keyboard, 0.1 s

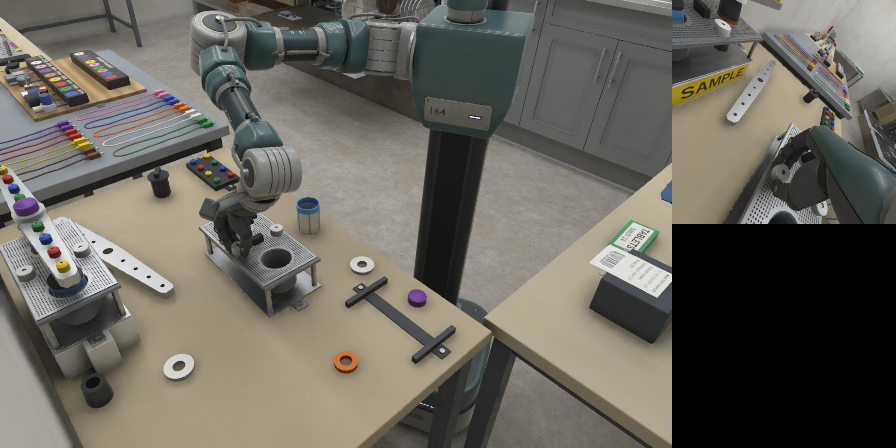R -181 570 690, 1 100 1, -72 0 70, 18, tips 15 30 124, 24 62 125, 6 64 125, -10 42 56, -22 42 51. Base. Camera 1458, -1 60 80, 100 1 0

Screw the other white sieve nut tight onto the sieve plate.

> e2 x15
